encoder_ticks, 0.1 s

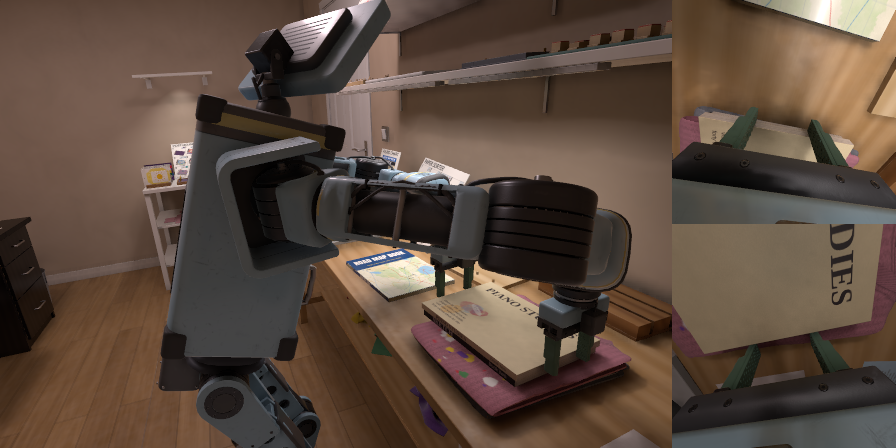R joints 114 60 -118 97 89 -68 -58, 476 -388 68, 0 -2 -100, 100 9 0, 70. L joints 96 -3 -94 75 78 -84 -7, 453 -83 66, 1 1 -100, 100 7 1, 70. Torso joints 470. Base. Camera -62 -808 535, 28 91 -31, 95 -31 -7
3342,2731,708,3151,3062,1279,1384,70,3136,2019,974,2900,2941,1097,1966,70,470,0,0,2048

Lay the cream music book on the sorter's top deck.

3340,2724,711,3159,3059,1278,1400,70,3135,1999,977,2875,2941,1095,1961,70,470,0,0,2048
